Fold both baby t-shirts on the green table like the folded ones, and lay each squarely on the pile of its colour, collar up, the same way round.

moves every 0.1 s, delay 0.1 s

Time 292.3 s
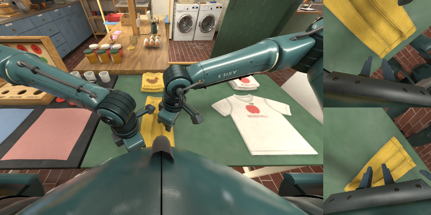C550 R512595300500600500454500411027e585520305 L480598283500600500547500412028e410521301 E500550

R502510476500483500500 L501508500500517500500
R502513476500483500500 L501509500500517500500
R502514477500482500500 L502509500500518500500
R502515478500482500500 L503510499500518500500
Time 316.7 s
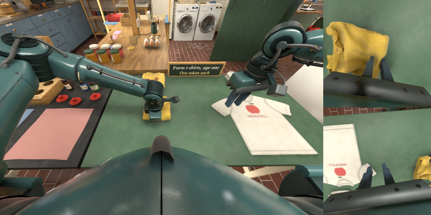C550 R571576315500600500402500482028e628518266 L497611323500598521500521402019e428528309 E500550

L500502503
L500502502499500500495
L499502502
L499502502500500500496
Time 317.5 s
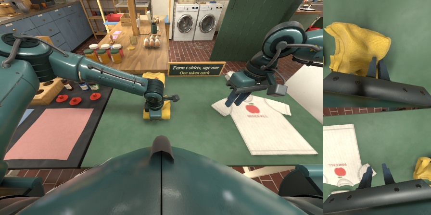C550 R571576315500600500402500482028e628518266 L497611325500598521501521402007e428528309 E500550

hold
L499503500
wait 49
L500496501
L500489501500500500500
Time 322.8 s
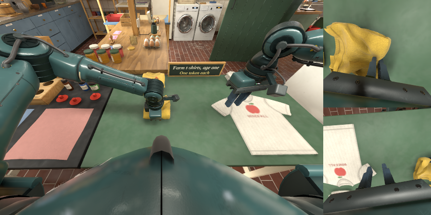C550 R571576315500600500402500482028e628518266 L497610325500598521500521402007e428527309 E500550

L500481502502500500500
L500474503
L500470505
L500471505
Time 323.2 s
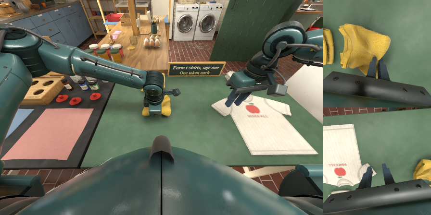C550 R571575315500600500402500482028e628518266 L497600327500597523500523403007e427522307 E500550

L500472507498500500500
L500473509497500500500e497485496
L499473511497500500500
L499474511497500500500
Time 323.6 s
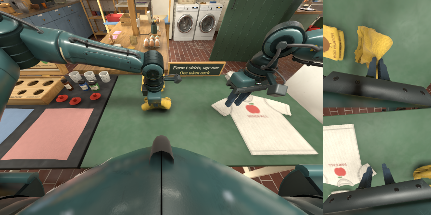C550 R571575315500600500402500482028e628518266 L497589330499598520500520402007e426516306 E500550

L499474512497500500500
L499474513497500499500
L499476513496500499500
L498476515496500500500
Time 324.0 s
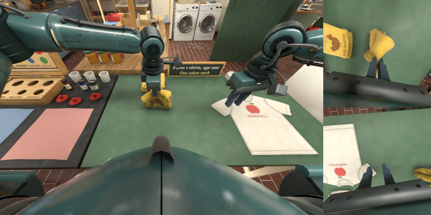C550 R571575315500600500402500482028e628518266 L497578336500599515501515401007e425514305 E500550

L498477516496500500500
L499477516496500500500e507491499
L499477515496500500500
L498477515496500500500
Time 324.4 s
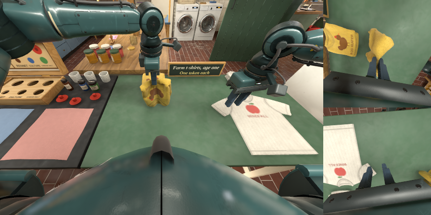C550 R571576315500600500402500482028e628518266 L496568343500600509501509400007e428511305 E500550

L497477515495500500500
L497477515495500500500
L498481512496500500500
L499487508497500500500
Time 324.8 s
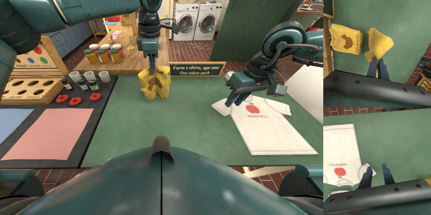C550 R571576315500600500402500482028e628518266 L495558349500600502501502400007e433509305 E500550

L499494504498500500500
hold
L500500500
hold
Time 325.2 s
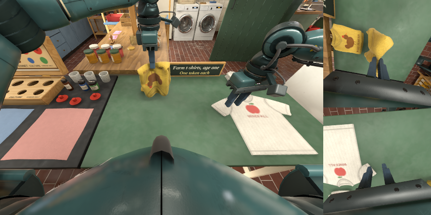C550 R571576315500600500402500482028e628518266 L495557350500600500501500400007e434509306 E500550

hold
hold
hold
hold
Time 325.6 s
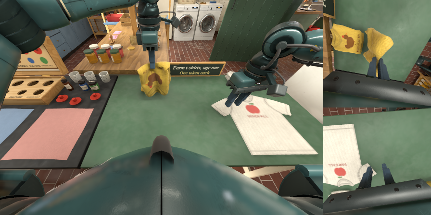C550 R571576315500600500402500482028e628518266 L495557350500600500501500400007e434509306 E500550

hold
hold
hold
hold
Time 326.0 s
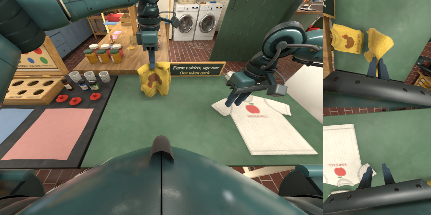C550 R571576315500600500402500482028e628518266 L495557350500600500501500400007e434509306 E500550

hold
hold
hold
hold
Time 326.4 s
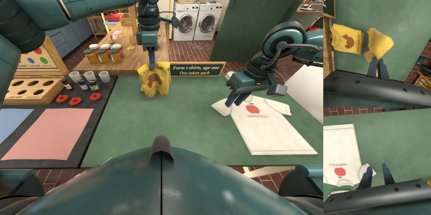C550 R571576315500600500402500482028e628518266 L495557350500600500501500400007e434509306 E500550

hold
hold
hold
hold
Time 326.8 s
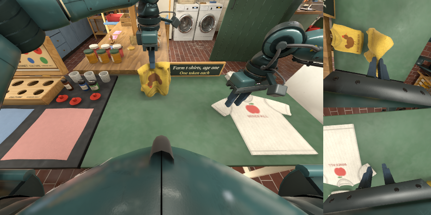C550 R571576315500600500402500482028e628518266 L495557350500600500501500400007e434509306 E500550

hold
hold
hold
hold
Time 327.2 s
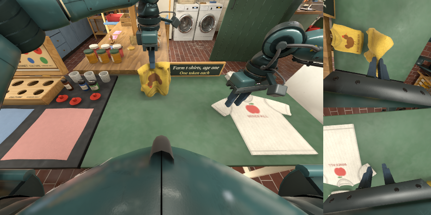C550 R571576315500600500402500482028e628518266 L495557350500600500501500400007e434509306 E500550

L500499501500497500500
L499498502501492500500
L499498503501487500500
L499498504501484499500
L499497505501482499500e501494498
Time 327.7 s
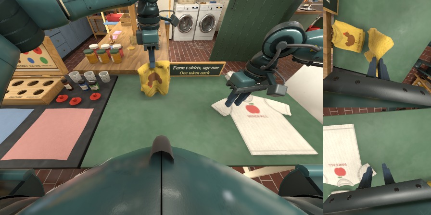C550 R571576315500600500402500482028e628518266 L495556351500600501514501401007e435509305 E500550

L499497506502481499500
L500496505502482499500
L499497505501482500500
L499498505501482500500
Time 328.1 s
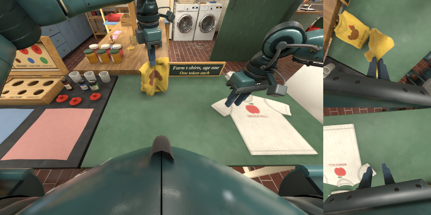C550 R571576315500600500402500482028e628518266 L494555353501600504540503408006e435507305 E500550

L499498505502482500500
L499498505502482499500
L499498505502482499500
L499498506502482499500e502495498
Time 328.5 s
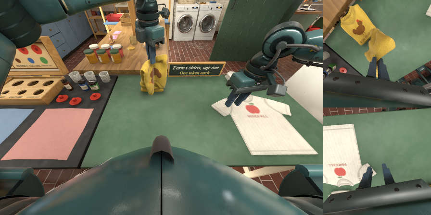C550 R571576315500600500402500482028e628518266 L494554355500600506563505423006e436506305 E500550

L500498506502482498500e501494497
L500498505503482498500
L499498505503482498500
L499498506503482497500
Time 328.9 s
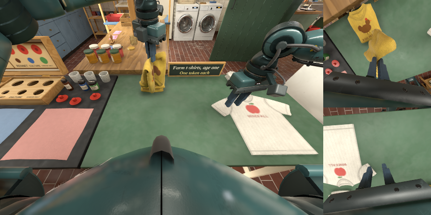C550 R571576315500600500402500482028e628518266 L494553358500600510582505443006e436504304 E500550

L499498506503482497500
L499498506503483498500
L499498506503483498500
L499499506503482497500
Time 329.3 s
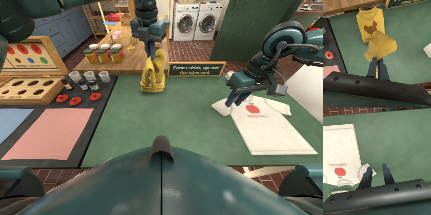C550 R571576315500600500402500482028e628518266 L493553360501599515594504466006e436503303 E500550

L499499506503482497500
L499499506503482498500e502495498
L499499506503482498500e503494498
L499500507504483496500e500496498
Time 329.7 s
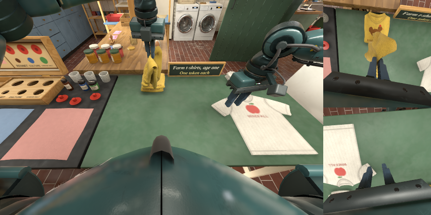C550 R571576315500600500402500482028e628518266 L493552363500598519600501493006e436502303 E500550

L499500507505483495500
L499500507505483495500
L499499507505483495490
L499500507505483494500
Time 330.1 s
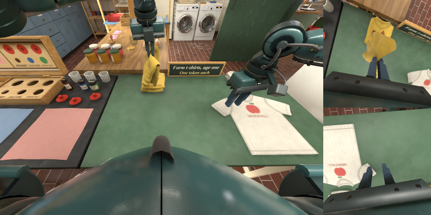C550 R571575315500600500402500482028e628518266 L493552366501597526598494518006e435501302 E500550

L499500508505484494500
L499500508504484495500
L499500508505483495500
L499500508505483494500
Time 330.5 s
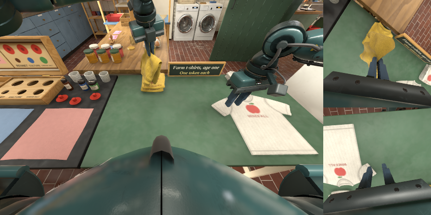C550 R571575315500600500402500482028e628518266 L492552369502594533590484540005e434501302 E500550

L499499508505483494500e501495498
L499499508505483495500e503494498
L500499508505484494500e503496499
L499501509506484493500
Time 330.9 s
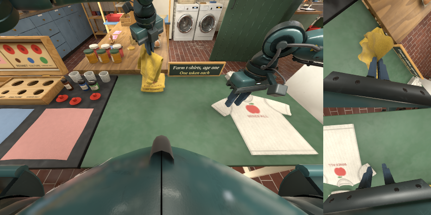C550 R571576315500600500402500482028e628518266 L492552373500592540576474559005e435499301 E500550

L499501511507485492500
L499500511507486491500
L499500511507486491500
L498501512508486491500
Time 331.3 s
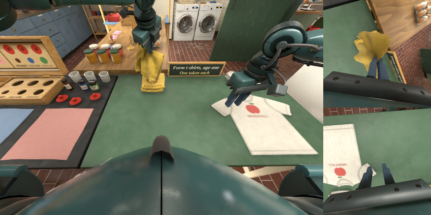C550 R571575315500600500402500482028e628518266 L492552377502587549557459571005e433499301 E500550

L499501513508486491500
L499501513508486491500
L499502513508486491500
L500502512507486490500e504499500
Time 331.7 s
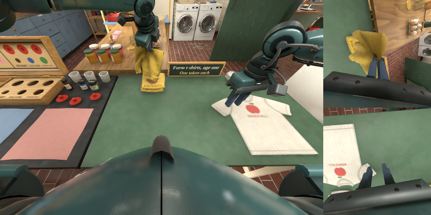C550 R571575315500600500402500482028e628518266 L491553382502581559536444575005e433500301 E500550

L500502514508486490500
L499502520510488491500
L499504525512490492500
L499505530513492493500e506517509
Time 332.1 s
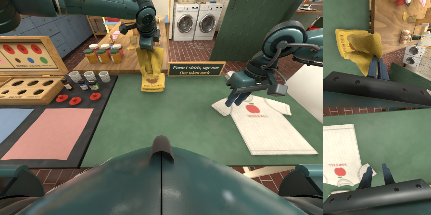C550 R571575315500600500402500482028e628518266 L491554390500572569513431572005e436501302 E500550

L499506532513494494500e504525512
L499506528511496495500e502526511
L499504520509497497500e501522508
L499501510505498498500
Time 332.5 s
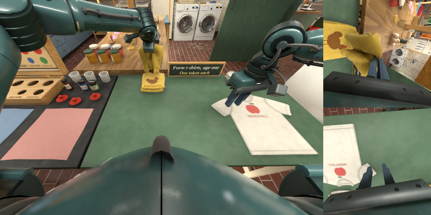C550 R571575315500600500402500482028e628518266 L491557402500560580501420560005e438511307 E500550

L500500503
hold
hold
hold
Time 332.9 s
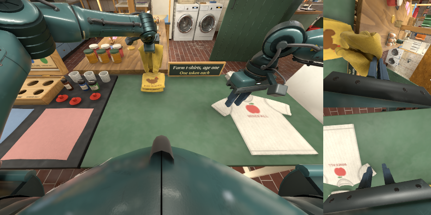C550 R571575315500600500402500482028e628518266 L491557404500557582500418557005e438512307 E500550

hold
hold
hold
hold
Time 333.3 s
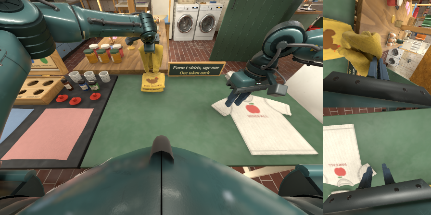C550 R571575315500600500402500482028e628518266 L491557404500557582500418557005e438512307 E500550

hold
hold
hold
hold
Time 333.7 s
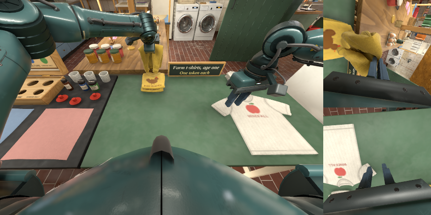C550 R571575315500600500402500482028e628518266 L491557404500557582500418557005e438512307 E500550

hold
hold
hold
hold
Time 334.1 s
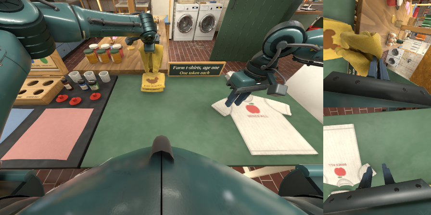C550 R571575315500600500402500482028e628518266 L491557404500557582500418557005e438512307 E500550

L500499495497500500500
L500499488493500500500
L501498481490500500500
L502497476487500499500
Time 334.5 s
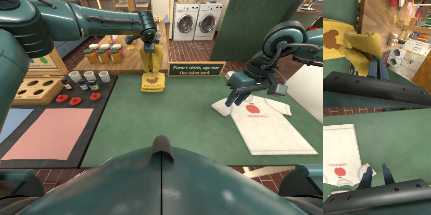C550 R571575315500600500402500482028e628518266 L491557400500563578500422563005e436511306 E500550

L502498474485500499500
L503499474484500500500
L502499475484500500500e502493498
L502499475485500500500
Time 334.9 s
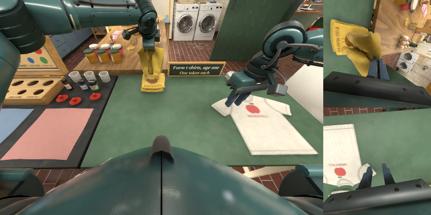C550 R571575315500600500402500482028e628518266 L492556389500578563500437578005e435508305 E500550

L503500475485500499500
L503501474484500499500
L503502472484500500500
L503503471485500500500
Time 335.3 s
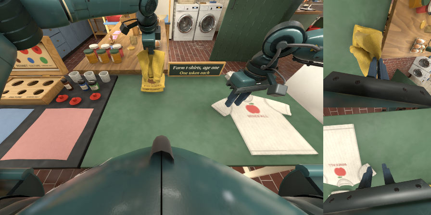C550 R571575315500600500402500482028e628518266 L493556378500590544500456590005e436507305 E500550

L504504472485500500500
L503505475485500500500e505500501
L503507477486500500500e505500501
L503510478488500500500
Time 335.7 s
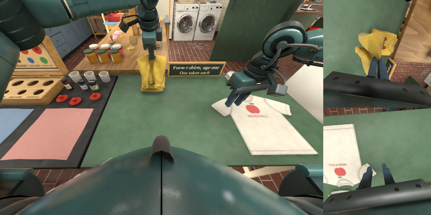C550 R571575315500600500402500482028e628518266 L494557367500597524500476597005e437507305 E500550

L502515479491500500500
L502519482493500500500
L501517488495500500500
L501514493496500500500
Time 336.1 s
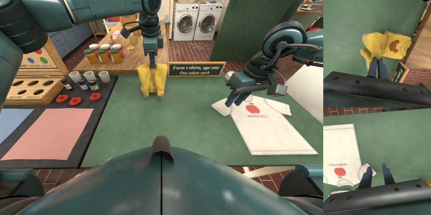C550 R571576315500600500402500482028e628518266 L495564359500599511500489599005e435510306 E500550

L500508497
L500503499499500500500
hold
hold
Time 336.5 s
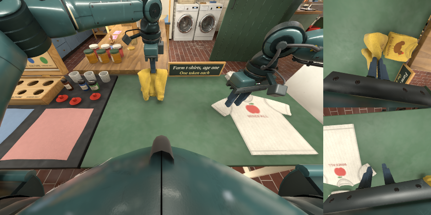C550 R571576315500600500402500482028e628518266 L495567357500600509500491600005e435512307 E500550

hold
hold
hold
hold
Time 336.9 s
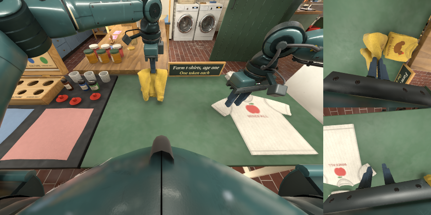C550 R571576315500600500402500482028e628518266 L495567357500600509500491600005e435512306 E500550

hold
hold
hold
hold
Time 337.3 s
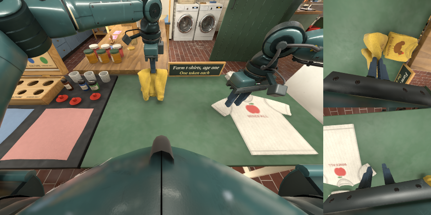C550 R571576315500600500402500482028e628518266 L495567357500600509500491600005e435512306 E500550

hold
hold
hold
hold
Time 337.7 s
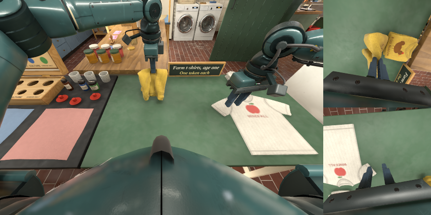C550 R571576315500600500402500482028e628518266 L495567357500600509500491600005e435512306 E500550

hold
hold
hold
hold
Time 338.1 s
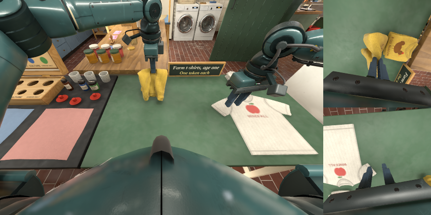C550 R571576315500600500402500482028e628518266 L495567357500600509500491600005e435512306 E500550

hold
hold
hold
L499504496500501500500
